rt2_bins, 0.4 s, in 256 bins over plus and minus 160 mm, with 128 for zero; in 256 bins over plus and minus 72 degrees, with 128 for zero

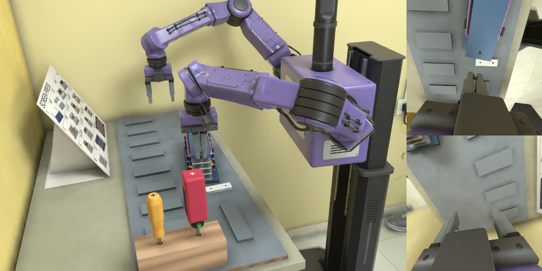R 543 -254 145, 0 0 -100, 100 -3 0, 70. L 445 172 139, 0 0 -100, -100 2 0, 8. Base. Camera 514 1118 662, -7 -89 -45, -99 11 -6

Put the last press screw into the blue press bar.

0 128 128 128 128 128 128 66 127 99 125 128 128 128 237 128 128 128
